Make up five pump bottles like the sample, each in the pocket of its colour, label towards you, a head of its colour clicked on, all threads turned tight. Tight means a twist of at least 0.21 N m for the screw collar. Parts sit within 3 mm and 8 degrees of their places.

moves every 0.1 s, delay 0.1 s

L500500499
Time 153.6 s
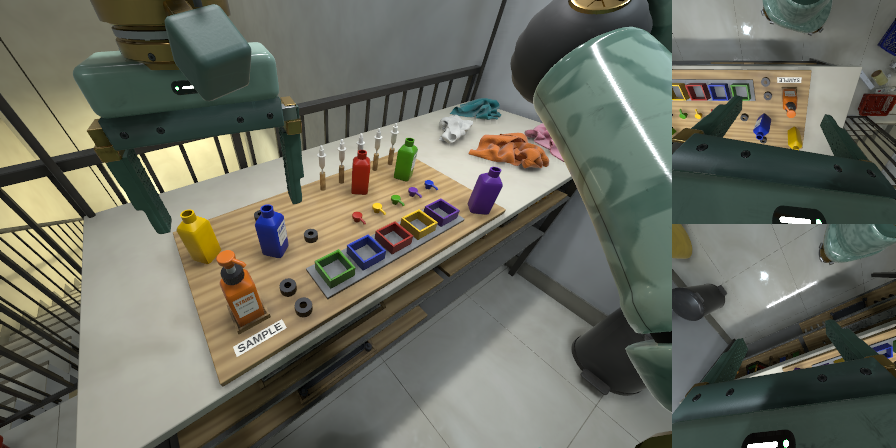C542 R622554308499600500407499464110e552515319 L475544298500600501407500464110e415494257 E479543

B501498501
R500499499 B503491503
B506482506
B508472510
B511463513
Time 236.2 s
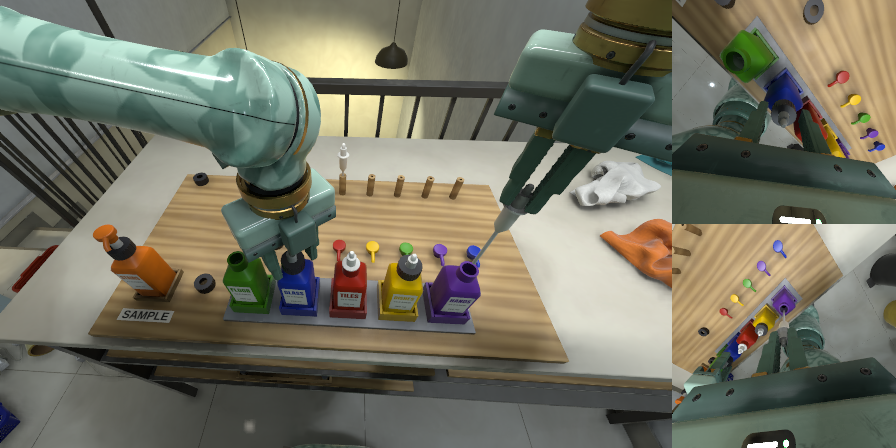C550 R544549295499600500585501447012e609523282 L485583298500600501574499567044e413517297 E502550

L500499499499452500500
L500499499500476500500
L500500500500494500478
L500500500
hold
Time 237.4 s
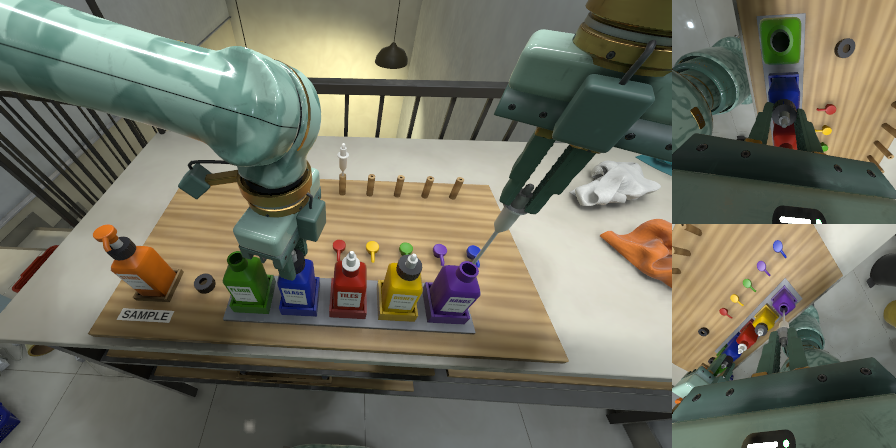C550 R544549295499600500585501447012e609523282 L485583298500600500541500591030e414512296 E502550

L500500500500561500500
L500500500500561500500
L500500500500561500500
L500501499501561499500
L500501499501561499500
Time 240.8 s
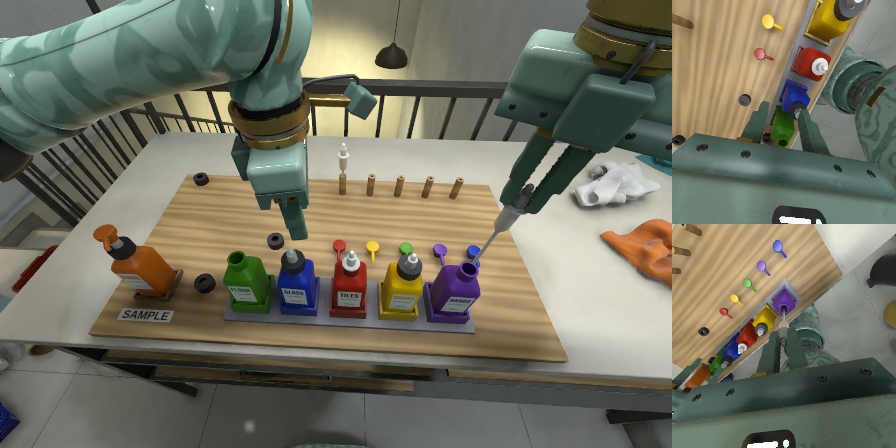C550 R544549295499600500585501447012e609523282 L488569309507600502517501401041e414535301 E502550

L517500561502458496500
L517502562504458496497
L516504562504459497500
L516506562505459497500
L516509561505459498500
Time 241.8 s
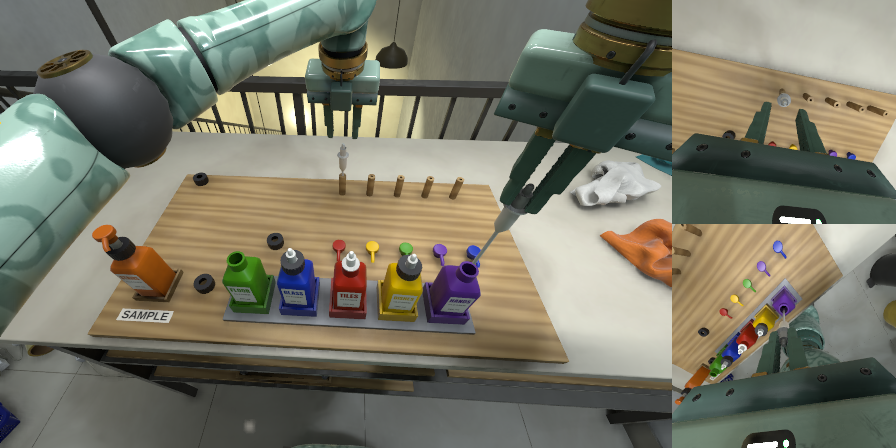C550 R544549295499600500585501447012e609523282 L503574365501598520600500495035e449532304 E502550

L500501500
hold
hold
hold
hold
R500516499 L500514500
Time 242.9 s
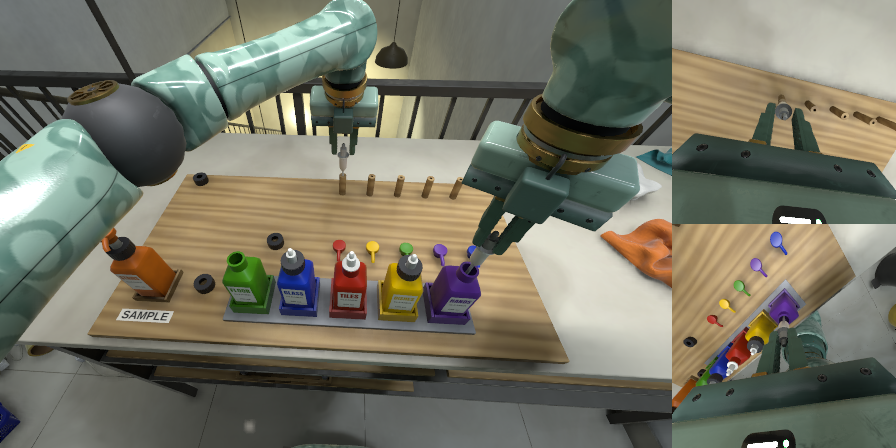C550 R544569295499600499585500447012e612535282 L503585366501598521600500496024e450538304 E502550

R500524499 L500500499
R500516499e500514499
R500510500
R500506500 L500498499500500500497
R500502500 L500489499
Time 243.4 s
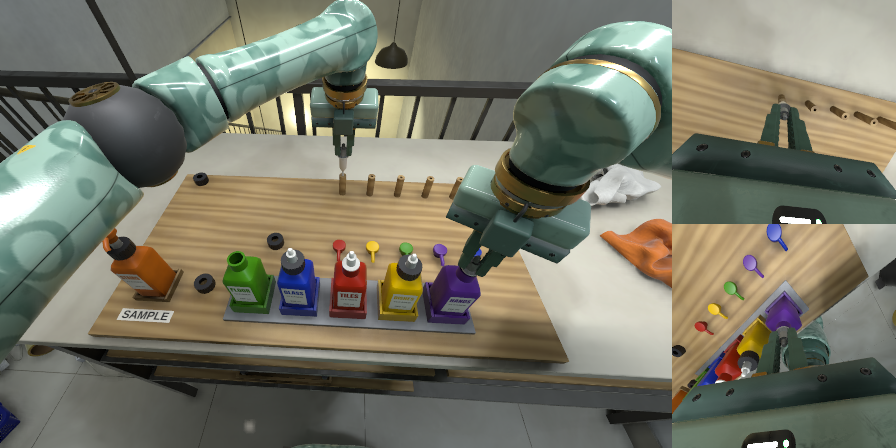C550 R544580295499600500585501447012e613544281 L503585366501598521600500496011e450538304 E502550

R500500499500500500517 L500477500
L500464500
L499454497
R499499499 L492452485
R499497499501499500500 L484455473e467474500
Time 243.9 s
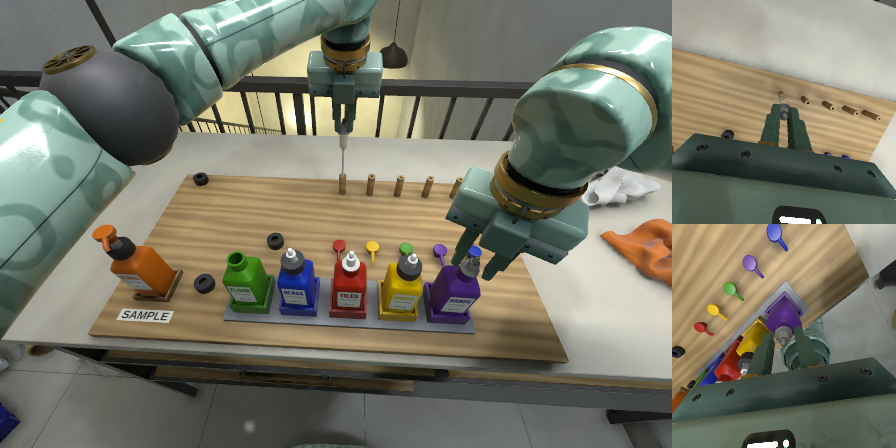C550 R544580295499600500585501447029e613544281 L503569365501598521600500496011e451531304 E502550

R499493499501497500500 L476464461e452474498
R500488499500495499500 L472472453
R500483500500492499500 L470480449
R498480502500489500506 L470484448
R488484512500488500500 L469487447
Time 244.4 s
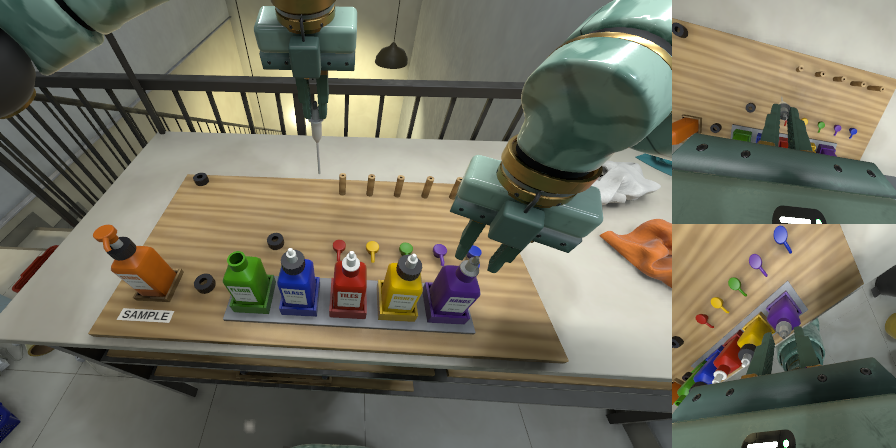C550 R544574296499600500590501457035e612539282 L488552341502597523600499496011e423517300 E502550

R476493524500488500507 L469489446
R468509533500488500500 L468491446
R465522537500488500506 L469493446
R465532537500488500500 L470495446
R467538535501488500500 L470497447
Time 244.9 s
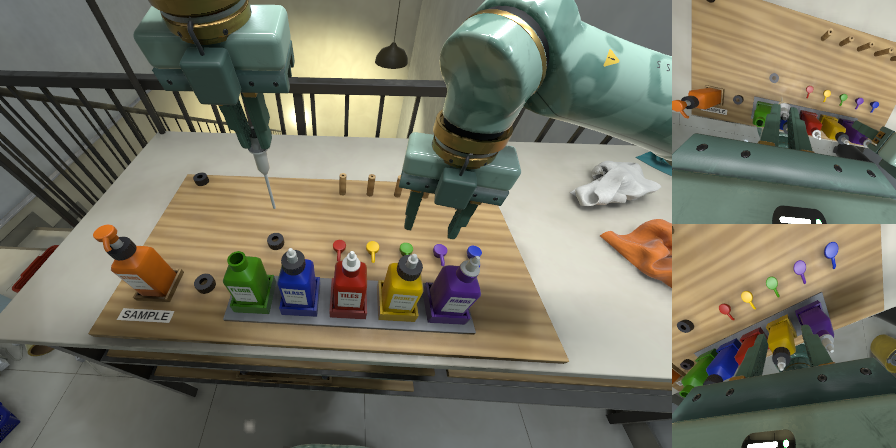C550 R528580312500600499598500478048e596539293 L473548313501597523600500496011e402509289 E502550

R470544531501488500500 L475502456
R474547527501488501500 L482505468
R483542518501490501500 L491504483
R491534510501493501500 L497502493
R497520504
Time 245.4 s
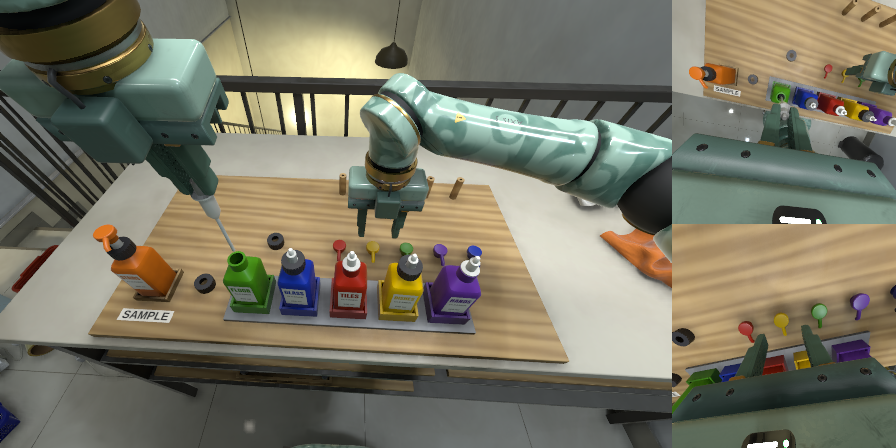C550 R518599323500600499600500496048e585548297 L465549299501598522600500496011e393508282 E502550

hold
R500500499501500500500
hold
hold
hold
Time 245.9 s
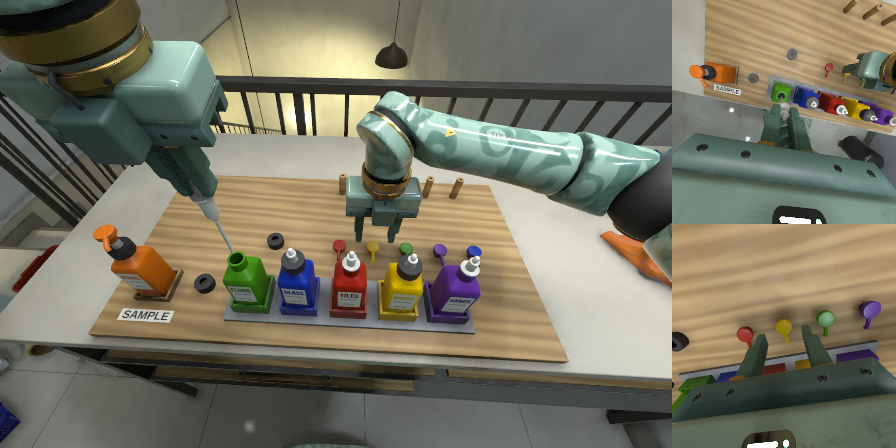C550 R517603324499600500600501497048e584551297 L465549299501598521600500496011e393508282 E502550

R500512500 L500517499
R500524500500500500490 L500534499
R500524500 L500546500
R500515500 L500548500
R500506499 L500544499
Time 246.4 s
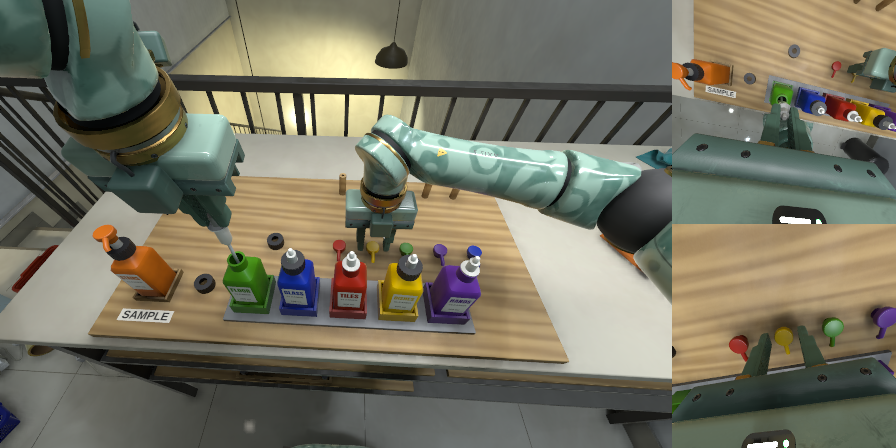C550 R517611324499600500600501497038e584556296 L465566299501598521600500496011e392519286 E502550

R500502499500500500474 L500535499
L500524499
L500516499
L500510500
R500499499 L500506500
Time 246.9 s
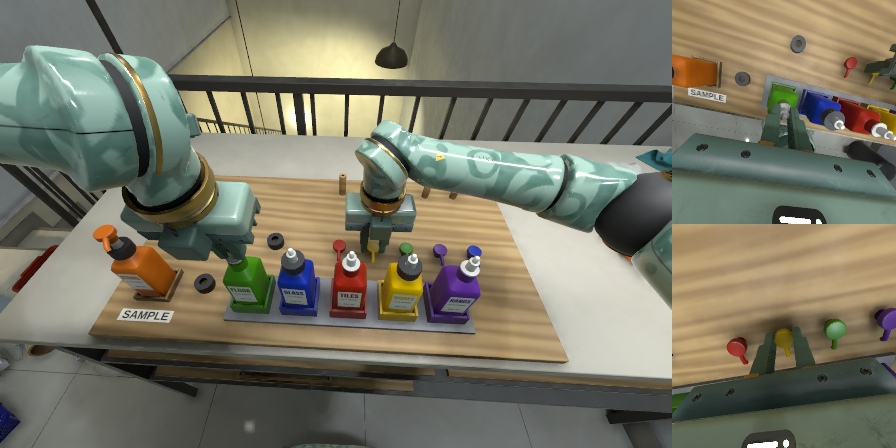C550 R517612324499600500600501497024e584556297 L465579299501598521600500496011e391528288 E502550

R500493499
R500484499 L500500499500500500517
R501472496
R502462492e505482501
R504453484 L500498499
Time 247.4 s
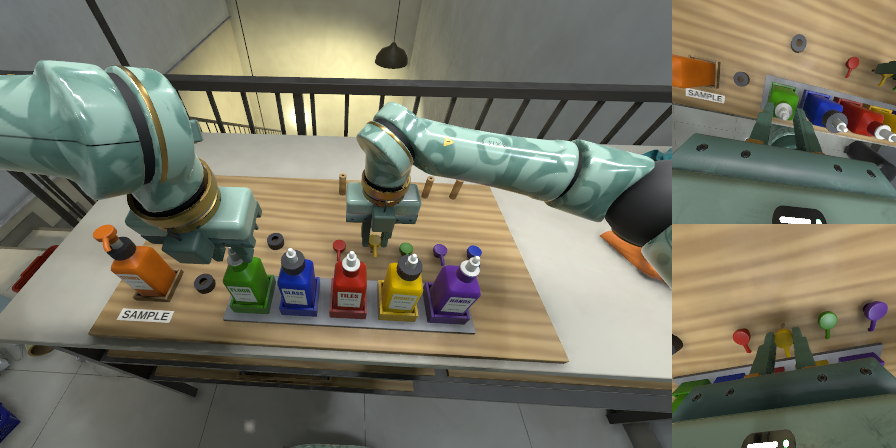C550 R517601323499600500600501497024e585550297 L465580299501598521600500496028e391528288 E502550

R506449476 L500497499
R508448470 L500493499500505500500
R509449467 L500489499498510500500
R509452463 L501483499497516501500
R509456461 L499479499496521501509
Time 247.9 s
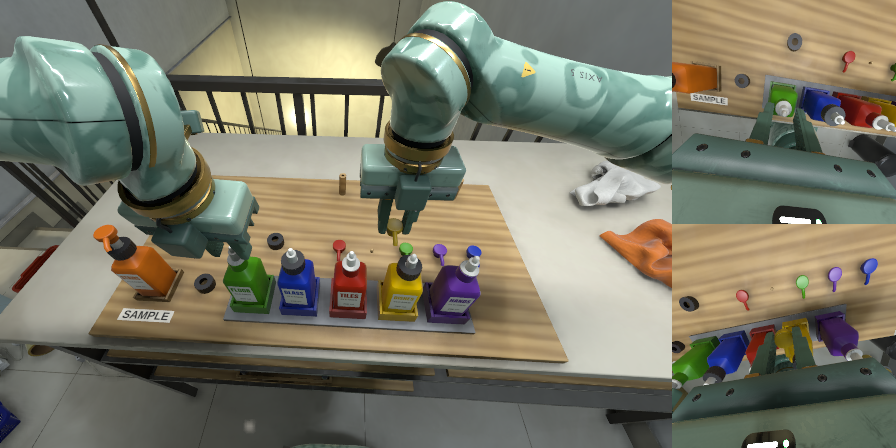C550 R522575307499600500600501497024e591536295 L465575299503598519599500483028e391527287 E502550

R509468466 L490476501496524501500
R507480473 L479479505495524502513
R504491484 L468501508496524503500
L463526510496524503509
L464543509496524503500
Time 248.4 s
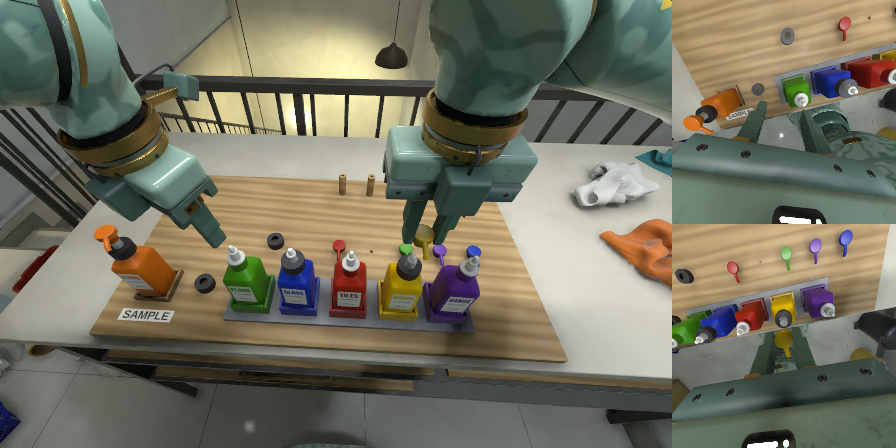C550 R525566296499600500600501497024e594531294 L455571302506599510584501446056e384529282 E502550

L469549508496523503500
L476552505497524504500
L482553503498523504500
L489545502499519504500
L495534501499514503500
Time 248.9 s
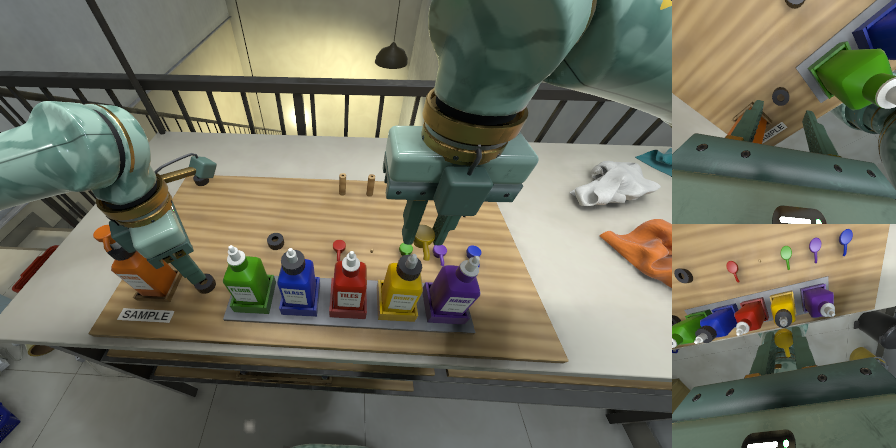C550 R525566296500600500600500497024e594531294 L441599305501600501553500415056e376551272 E502550

L499518500500508501500
hold
hold
hold
hold
R500508499500501500500
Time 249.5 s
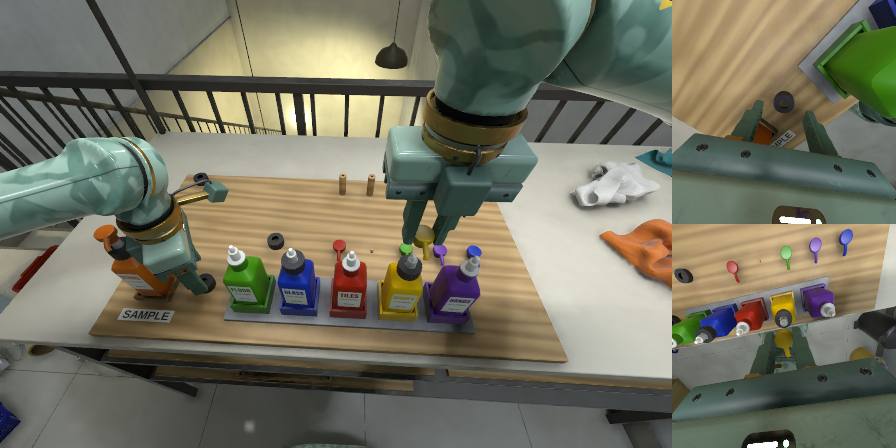C550 R525566296500600500600500497024e594531294 L441604305500600501547501412056e376554271 E502550

R500517499
R500518500
R500514500
R500510500
R500509499
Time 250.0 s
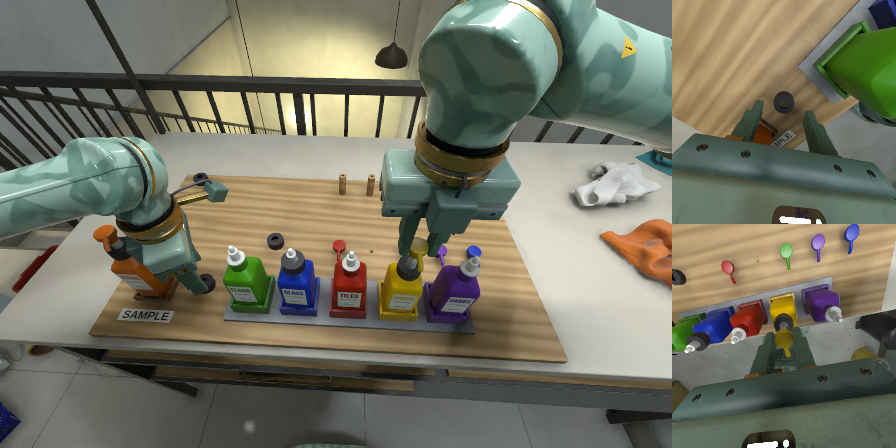C550 R524573296500600500600500497024e594536294 L441604305500600501547501412056e376554271 E502550

R500510499
R500512499
R500513499
R501514499e501513500
R501514500
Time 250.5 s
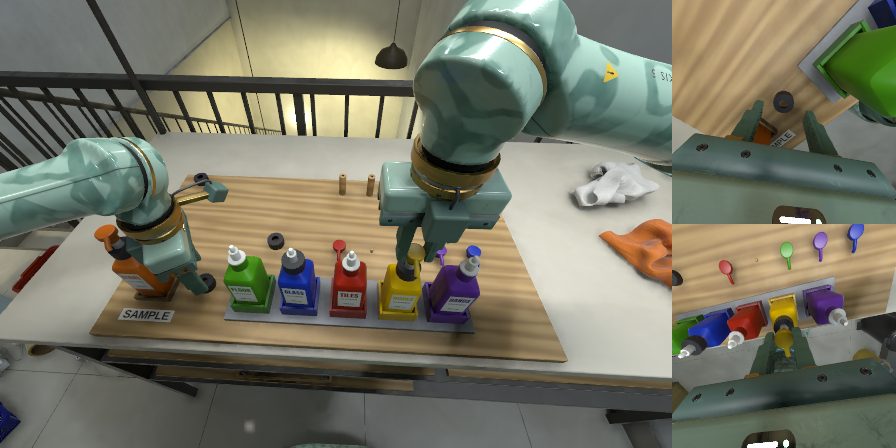C550 R524575297499600500600501496024e594537294 L441604306500600501547501412056e376554272 E502550

hold
R500510499
hold
R501505499
R501501499
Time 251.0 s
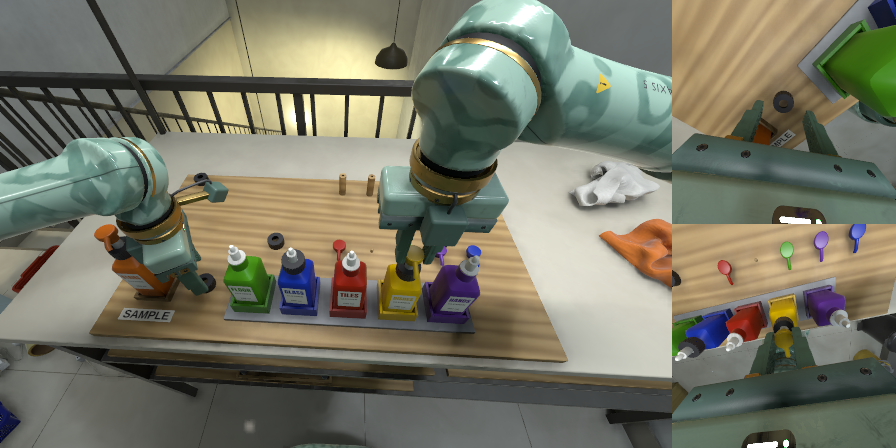C550 R524577297499600500600501496024e594539294 L441604306500600501547501412056e376554272 E502550

R500497499
R500495499
hold
hold
hold
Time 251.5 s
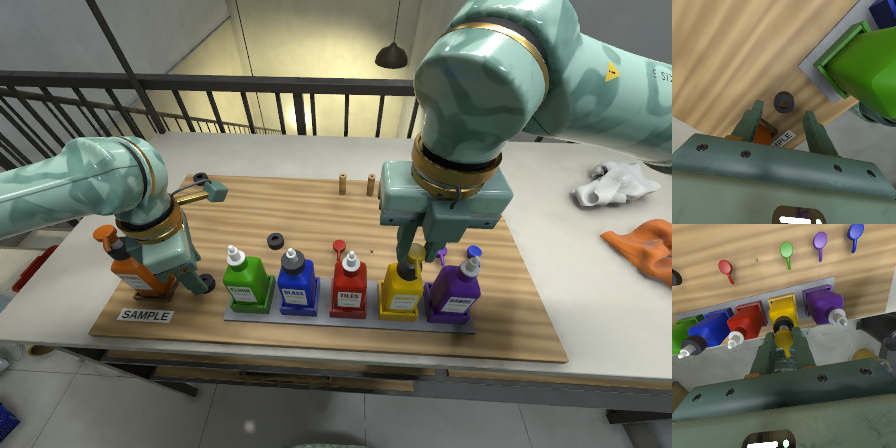C550 R524575296500600500600500497024e594538294 L441604305500600501547501412056e376554271 E502550

R500499500
hold
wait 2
L500513500
R500501499500500500518 L500524500500500500488
L500523499
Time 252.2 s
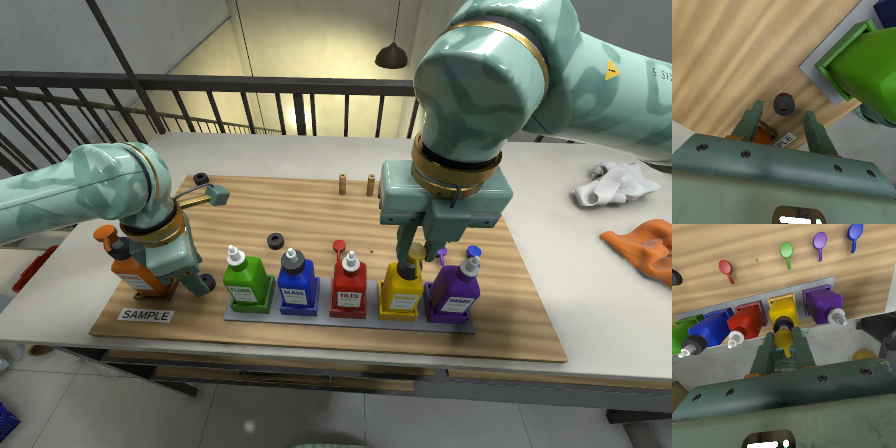C550 R524575296500600500600500497024e594538294 L441609306500600501547501412044e376557271 E502550

L501515499
R501498499 L501507500
R501496500 L500502500500500500478
R500489500 L500500500
R502482501
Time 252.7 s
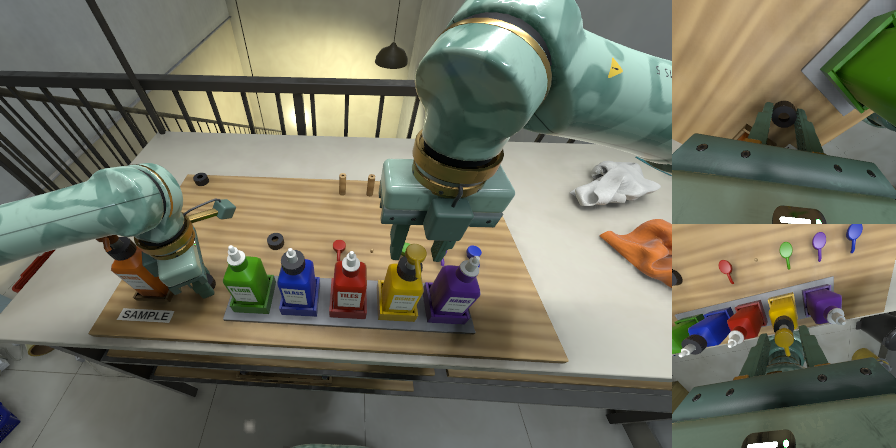C550 R525573296500600499600500496042e594536294 L441613306500600501547501412030e376559270 E502550

R512480507
R524486514500501500503 L500499499
R534503520 L500494499
R540520524 L500486500500498500500
R541531524 L501473500500488500500
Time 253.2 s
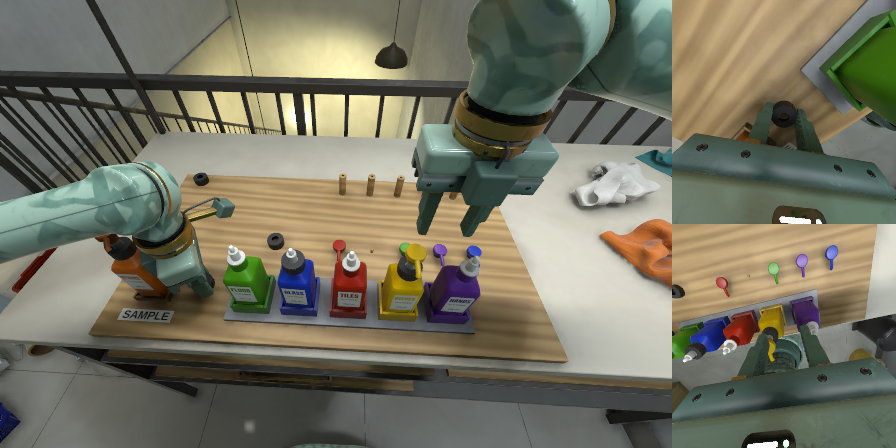C550 R535570303499600500600501496045e602533290 L441612305500600501547501412030e376558270 E502550

R540535523501501500504 L503461499500475500500
R538537523 L507450498500459500500
R537538522 L513443498499448500500
R536540522 L521441497499443500500
R534540520500501500500 L528443496499441500500
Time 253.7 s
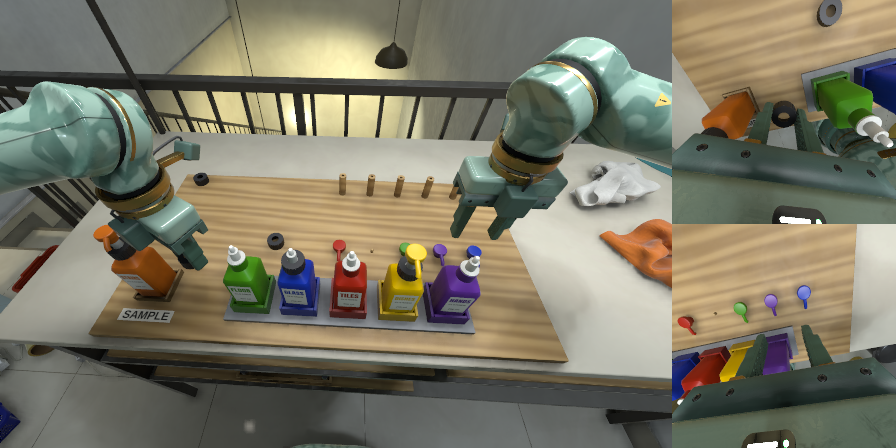C550 R556589316499600500600501495049e616541279 L445588305501600501591500458030e377545275 E502550

R526535515 L536449495499441500500
R517527511 L543456494499441500500
R509515506 L550464493500441500500
R503505501501500499500 L556472492500441499500
L559481491500441499500
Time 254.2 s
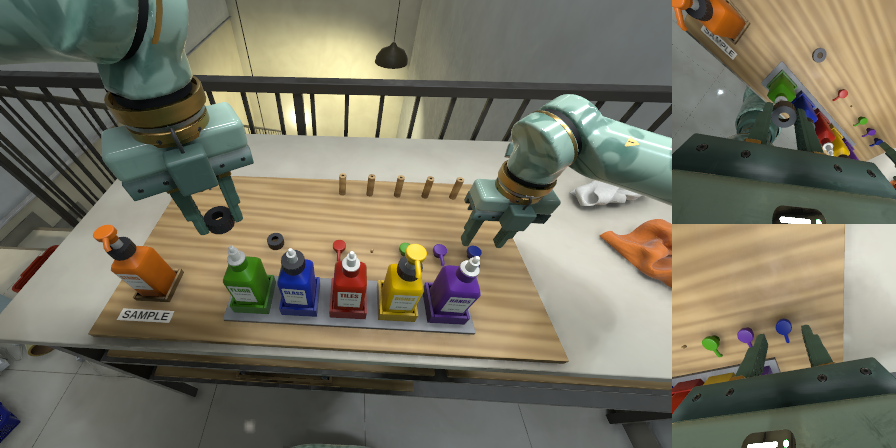C550 R566603322499600500600501494049e619548274 L466565302499600501580500560030e393517286 E502550

L561488491500441499500
L563496492500441499500
L561503492500443499500
L549510493500453499500e552477496
L535512495500465499500
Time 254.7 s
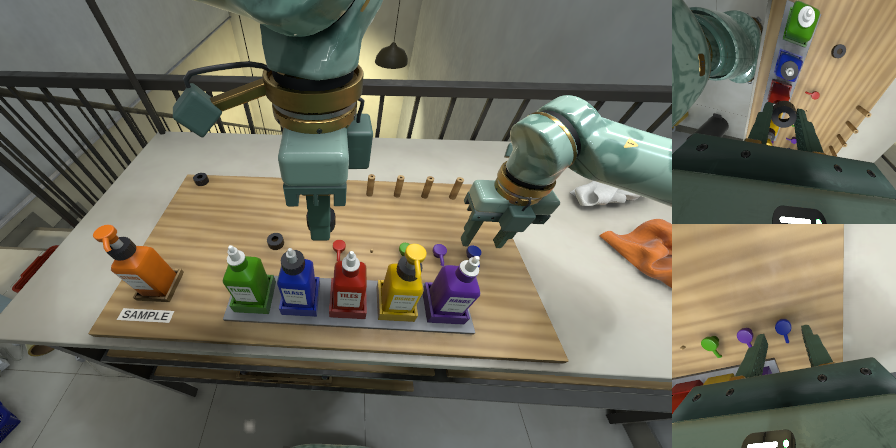C550 R566603322500600500600500494049e619548274 L498562298499600501488499599030e424495290 E502550

L518508497500481498500
L506503499
L500501500500499499500
hold
hold
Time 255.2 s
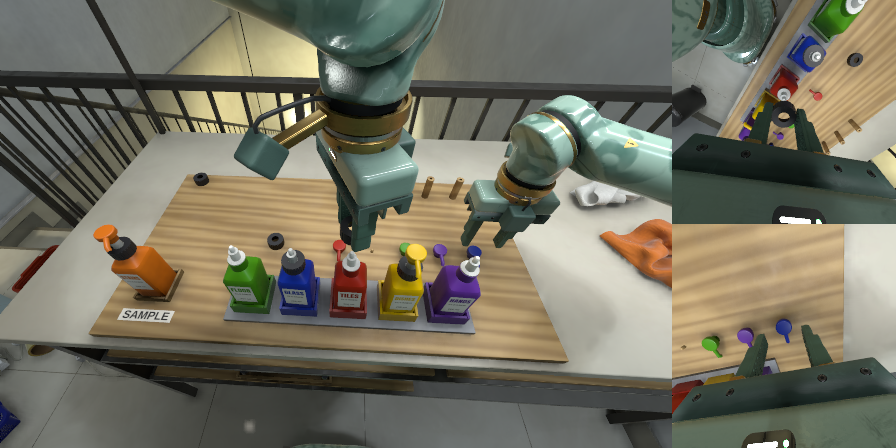C550 R566603322500600500600500494049e619548274 L505565297500600501465500594030e434492289 E502550

hold
hold
L500515499
L500530499500499500500
L500534499500493500500
L500527500501483500500
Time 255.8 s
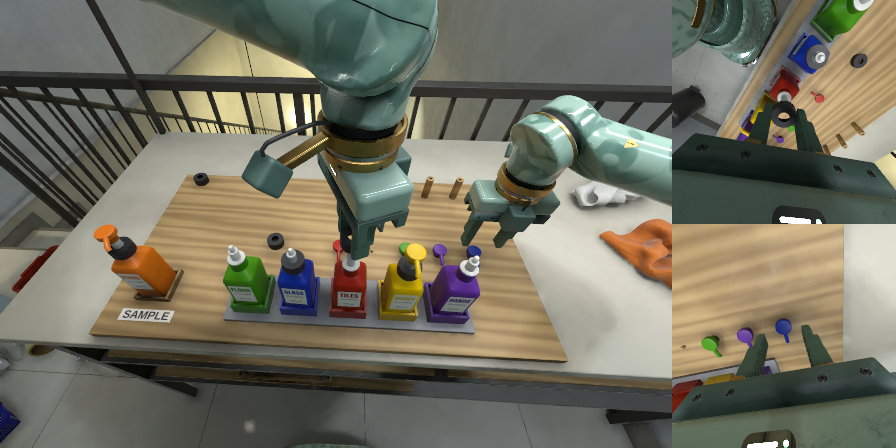C550 R566603322500600500600500494049e619548274 L505573297500600500463500593030e436496292 E502550

L499518499501467500500
L500510499500453500500
L500506499500447500500
L500504499500445500500e507490492
L500502499500445499500e501499499
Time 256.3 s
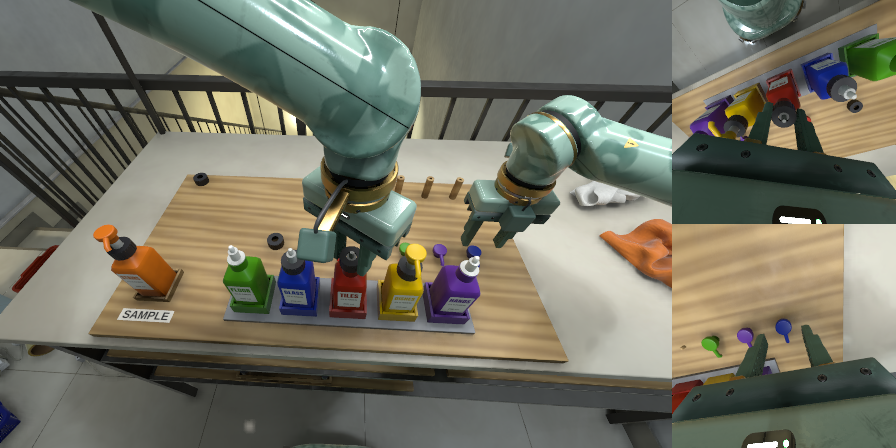C550 R566603322500600500600500494049e619548274 L504581297500600501411499545030e442490288 E502550

L500502500500445499500e500503502
L500502500500445500500e501501501
L500501499500449500500e503497497
L500500499500468500500
L500500499500487500500
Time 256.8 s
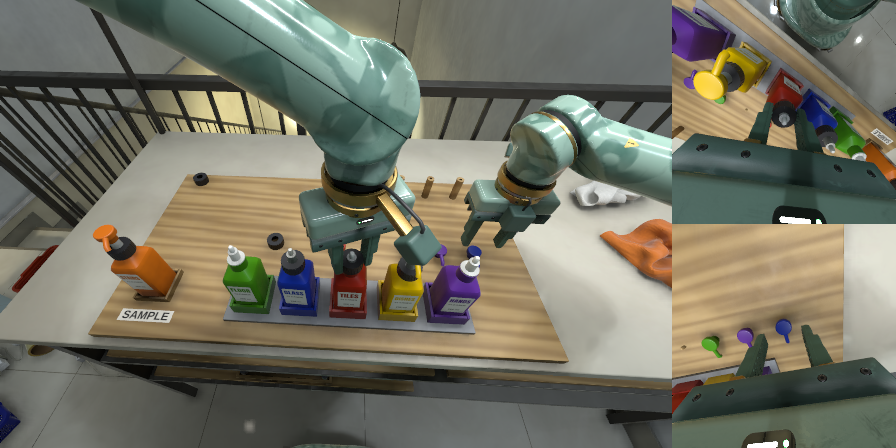C550 R566603322500600500600500494049e619548274 L505581297500600501411500454030e443490287 E502550

hold
hold
hold
L499501500
L499503500500504500500
L500502499500524500500
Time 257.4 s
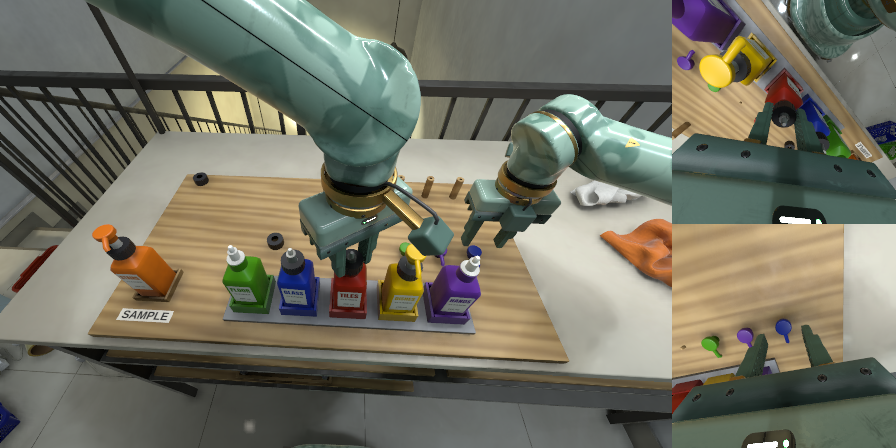C550 R566603322500600500600500494049e619548274 L505582297500600501414500450030e443489287 E502550

L500501499500545500500
L500501500500556500500
L500501500500558500500
L500501500500559500500
L500501500500559500500
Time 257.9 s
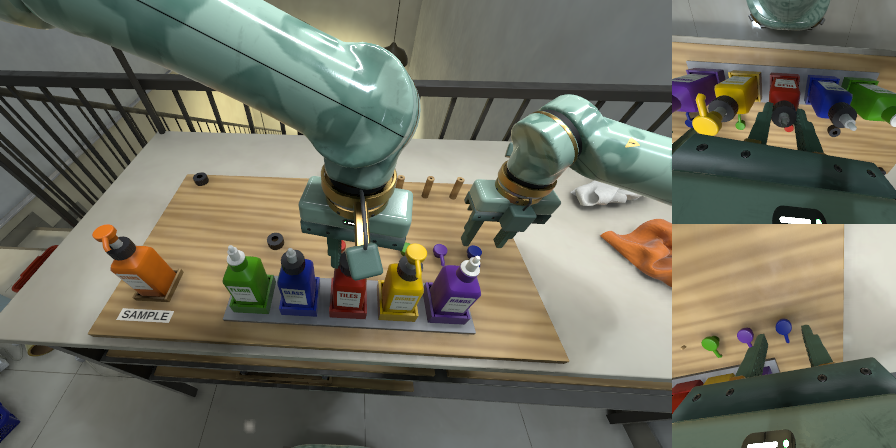C550 R566603322500600500600500494049e620548274 L505582297500600501405500531030e438499294 E502550

L500501500500559500500
L500501500500559500500
L500501500500558500500
L500501500500558500500
L500501499500559500500
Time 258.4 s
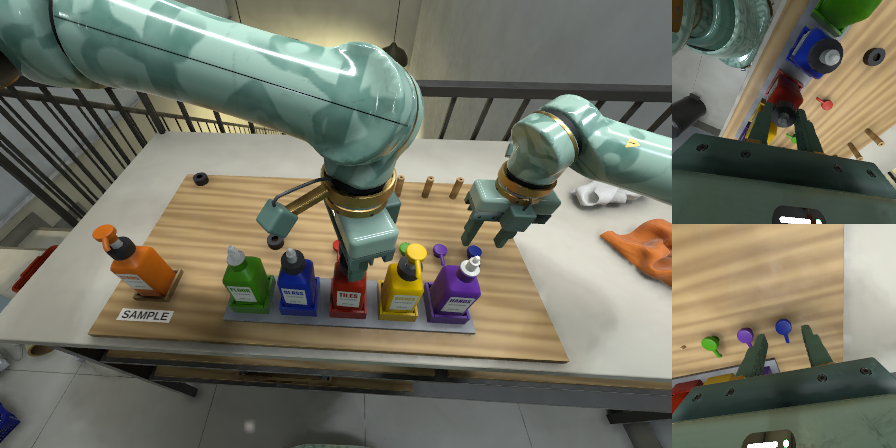C550 R566602322500600500600500494049e620548274 L505582297500600500491500600030e433516301 E502550

L500501499500559500500
L500501500500559500500
L500501500500559500500
L500501499500558500500
L500501499500558500500e501530504
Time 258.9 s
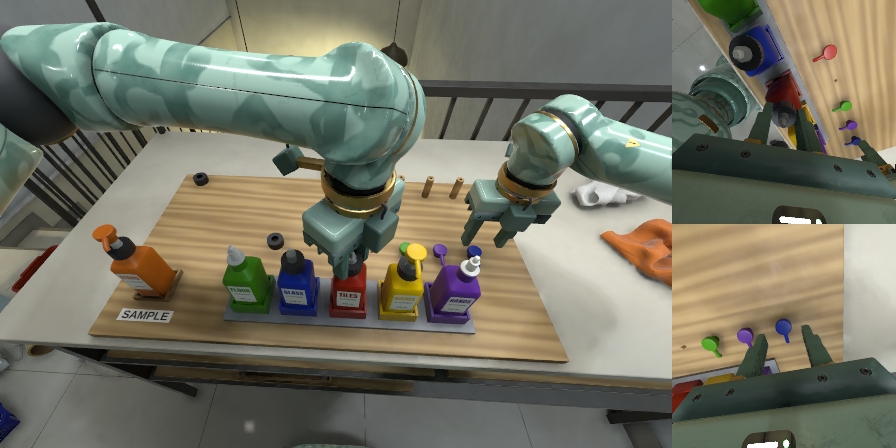C550 R566602322500600500600500494049e620548274 L505582297500600501583500556030e432529304 E502550

L500501499500559500500
L500501499500559500500
L500501499500558500500
L500501499500558500500e506527500
L500501499500559500500
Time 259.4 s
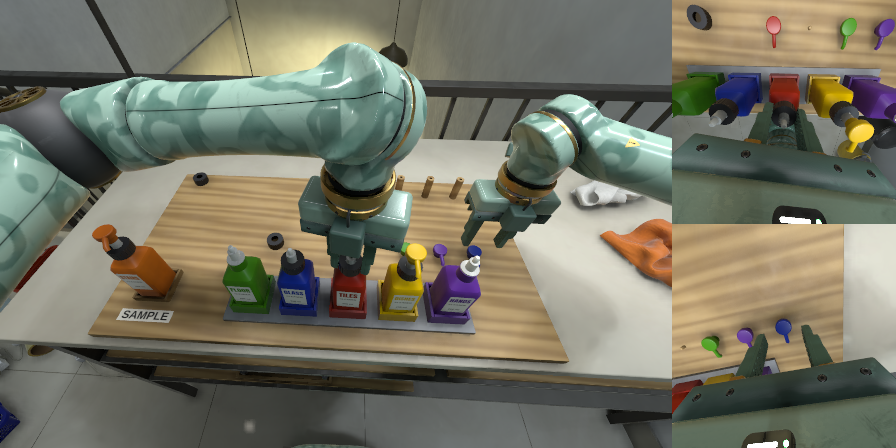C550 R566602322500600500600500494049e619548274 L505582297500600501594500465030e433540305 E502550

L500501499500559501500
L500501499500558501500e504512499
L500501499500558500500e502505499
L500501499500558500500e501503499
L500501499500559501500e500504500
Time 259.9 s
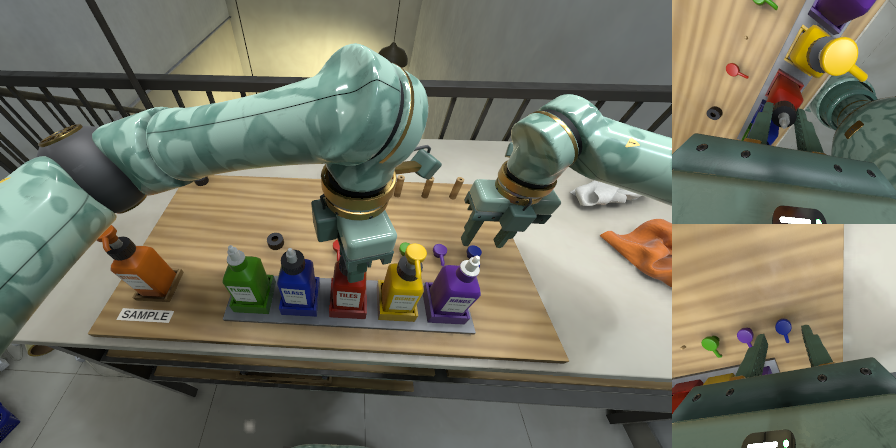C550 R566603322500600500600500494049e620548274 L505583297500600501505501400030e435549305 E502550

R500500500 L500501499500559501500e501504500
L500501499500554501500
L500501499500535500500
hold
hold
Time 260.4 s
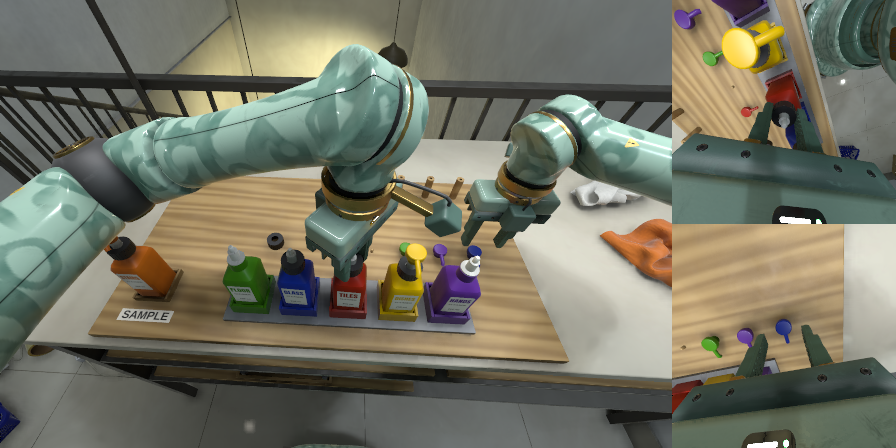C550 R566603322500600500600500494049e619548274 L505583297500600501436501423030e436552304 E502550

hold
hold
L500501499500500500513
hold
hold
hold
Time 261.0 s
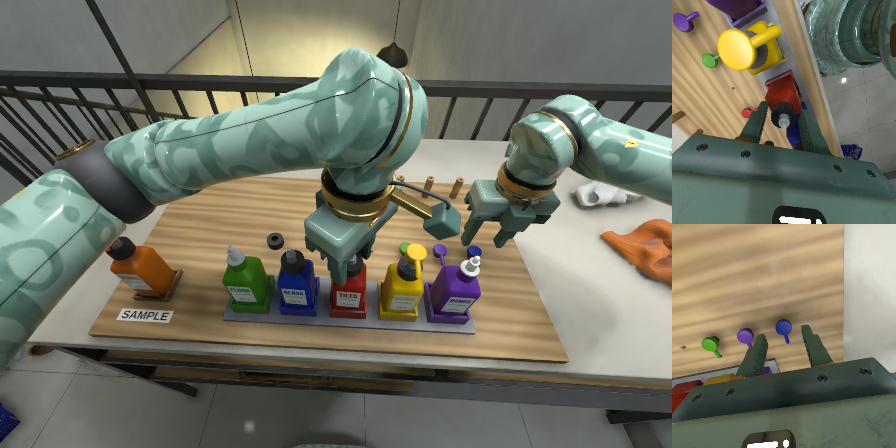C550 R566603322500600500600500494049e619548274 L505583297500600501436501423043e436552304 E502550

L500499500500486500500
L500499500500462500500
L500499500500445500500
L500498499500439499500
L500499499500438499500
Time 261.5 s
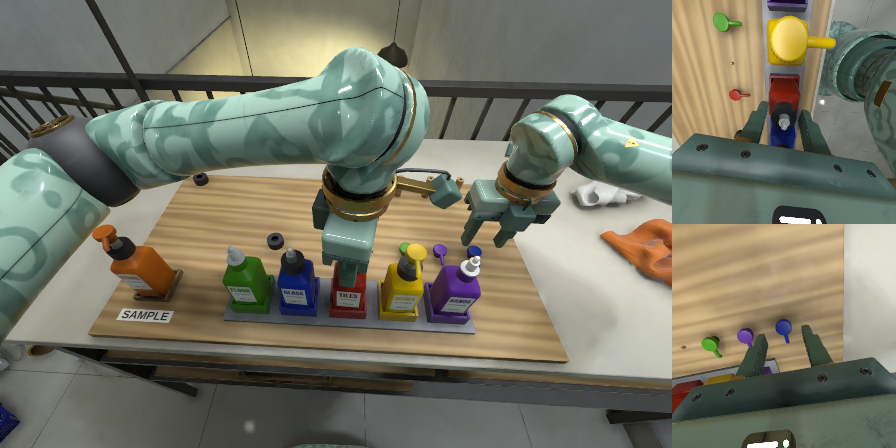C550 R566603322500600500600500494049e619548274 L505583297500600501499501400043e434543305 E502550

L500499500500438500500e495475500
L500499500500439500500
L500499500500439500500
L499499499500438499500
L499499499500438499500
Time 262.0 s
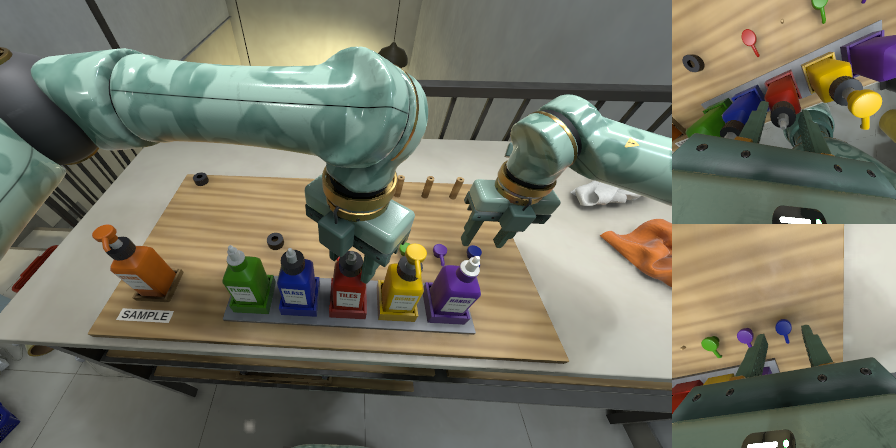C550 R566603322500600500600500494049e619548274 L505583297500600501584501446043e433532305 E502550

L500499499500439500500
L500499500499439500500
L500499500499438500500
L499499499500438500500
L500499499500439500500
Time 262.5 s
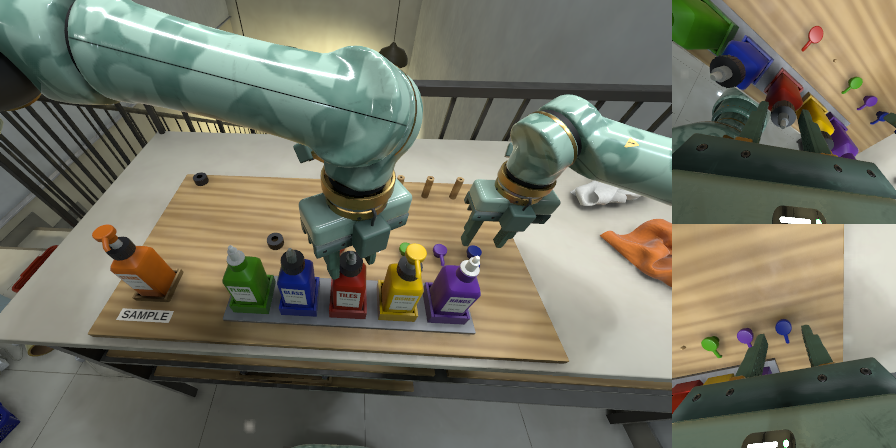C550 R566603322500600500600500494049e619548274 L505583297500600501578499563043e433514301 E502550

L500499499500439500500
L500499499500439500500
L500499499500438500500
L500499499500452500500
L500499500500476500500
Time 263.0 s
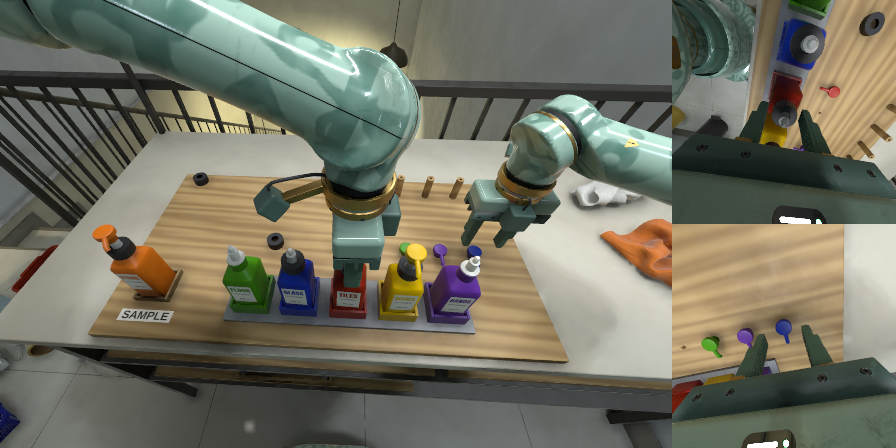C550 R566603322500600500600500494049e619548274 L505583297500600501490499600043e436503296 E502550

L500500500499493500479
L499500500
L499500499500501500500
hold
hold
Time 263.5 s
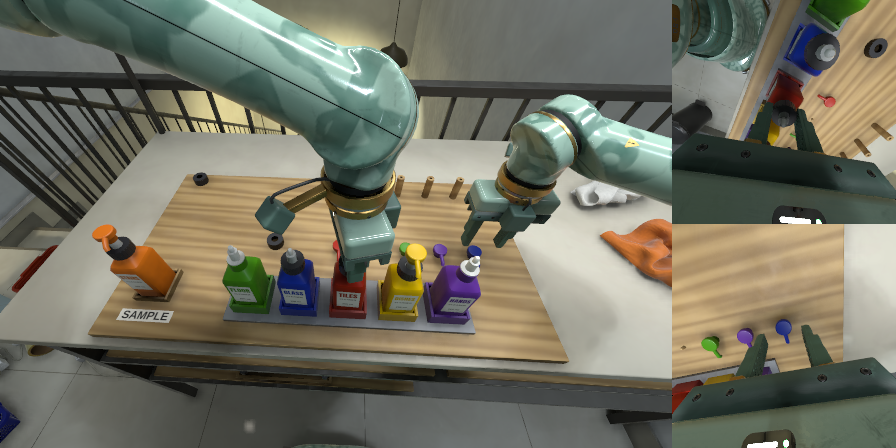C550 R566603322500600500600500494049e619548274 L505583297500600501479499598030e437500295 E502550

hold
L500500499500513500490
L500500499500537500500
L500500500500555500500
L500500500500561500500
L500500500500562500500
